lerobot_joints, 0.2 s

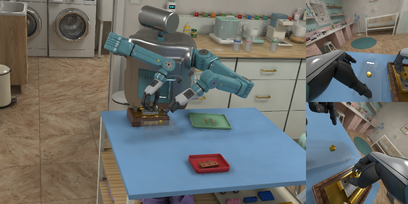R joints 125 -8 -103 96 82 -99 135, 477 52 890, 1 1 -100, 82 -57 0, 19, tips 16 28 125, 24 60 125, 6 63 125. L joints 86 54 -57 100 94 -64 28, 577 173 938, -19 -47 -86, -92 39 0, 68, tips 15 9 124, 15 -103 125, 6 -44 74. Torso joints 167. Base. Camera 2238 413 1680, -90 -18 -39, -23 97 9
{"right_j1.pos": 124.9, "right_j2.pos": -7.7, "right_j3.pos": -103.1, "right_j4.pos": 95.9, "right_j5.pos": 81.7, "right_j6.pos": -99.2, "right_j7.pos": 135.3, "right_grip.pos": 19, "right_thumb_x.pos": 15.7, "right_thumb_y.pos": 27.8, "right_thumb_z.pos": 124.7, "right_index_x.pos": 23.8, "right_index_y.pos": 60.3, "right_index_z.pos": 125.0, "right_middle_x.pos": 6.2, "right_middle_y.pos": 62.6, "right_middle_z.pos": 124.5, "left_j1.pos": 86.2, "left_j2.pos": 53.8, "left_j3.pos": -57.2, "left_j4.pos": 99.7, "left_j5.pos": 94.0, "left_j6.pos": -63.6, "left_j7.pos": 27.6, "left_grip.pos": 70, "left_thumb_x.pos": 15.2, "left_thumb_y.pos": 9.4, "left_thumb_z.pos": 123.9, "left_index_x.pos": 15.2, "left_index_y.pos": -102.7, "left_index_z.pos": 124.7, "left_middle_x.pos": 6.4, "left_middle_y.pos": -43.8, "left_middle_z.pos": 74.1, "t1.pos": 167.3, "forward.pos": 0.0, "left.pos": 0.0, "turn_left.pos": 0.0}

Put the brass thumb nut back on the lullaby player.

{"right_j1.pos": 124.3, "right_j2.pos": -6.9, "right_j3.pos": -101.8, "right_j4.pos": 96.9, "right_j5.pos": 80.4, "right_j6.pos": -100.3, "right_j7.pos": 134.0, "right_grip.pos": 4, "right_thumb_x.pos": 15.7, "right_thumb_y.pos": 35.8, "right_thumb_z.pos": 122.7, "right_index_x.pos": 23.3, "right_index_y.pos": 57.7, "right_index_z.pos": 124.5, "right_middle_x.pos": 6.2, "right_middle_y.pos": 58.6, "right_middle_z.pos": 123.0, "left_j1.pos": 86.8, "left_j2.pos": 53.8, "left_j3.pos": -57.1, "left_j4.pos": 99.9, "left_j5.pos": 94.0, "left_j6.pos": -64.0, "left_j7.pos": 27.9, "left_grip.pos": 70, "left_thumb_x.pos": 15.3, "left_thumb_y.pos": 8.8, "left_thumb_z.pos": 123.9, "left_index_x.pos": 15.3, "left_index_y.pos": -102.6, "left_index_z.pos": 124.4, "left_middle_x.pos": 6.4, "left_middle_y.pos": -43.8, "left_middle_z.pos": 74.2, "t1.pos": 163.9, "forward.pos": -0.1, "left.pos": -0.1, "turn_left.pos": 0.0}
